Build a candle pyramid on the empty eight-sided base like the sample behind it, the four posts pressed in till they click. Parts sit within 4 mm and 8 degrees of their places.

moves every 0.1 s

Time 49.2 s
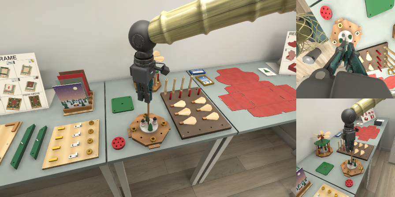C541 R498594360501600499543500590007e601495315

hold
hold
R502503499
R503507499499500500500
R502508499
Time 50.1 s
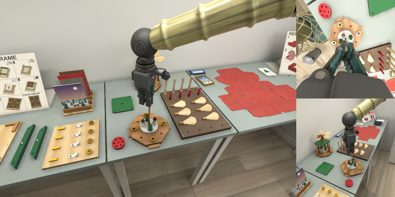C541 R499599360501600499543501590007e601496317

R500511500e499506504
R499510500e500506504
R499507500e499503503
R500504500e499501502
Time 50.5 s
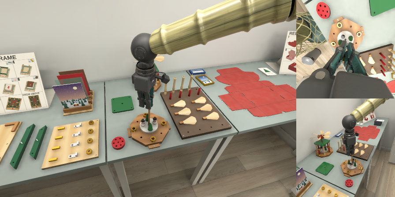C541 R499603360501600499543501590007e601498318

R500502499
R500501500
hold
hold
R500500500500500500509
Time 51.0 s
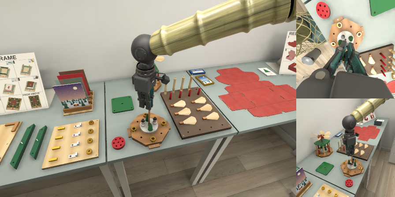C541 R499603360501600499543501590007e601498319

hold
hold
hold
R499498500
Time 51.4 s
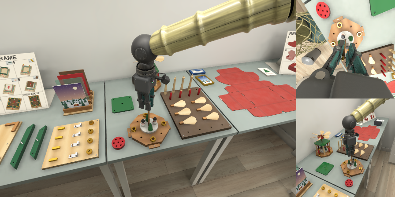C541 R499603360501600499543501590016e601498318

R499491499
R500481500500500500510
R501470502e505491490
R504464507500502500500e507492489
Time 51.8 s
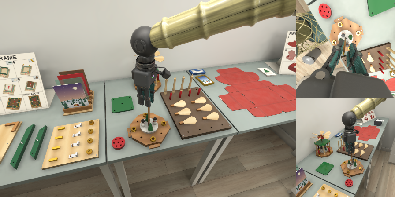C541 R500596361501600499543501590026e602496316

R513470522500507500500e509496492
R524482538500511500500e509502497
R531496550500514500500e508508503
R533506555500515500500e506513508
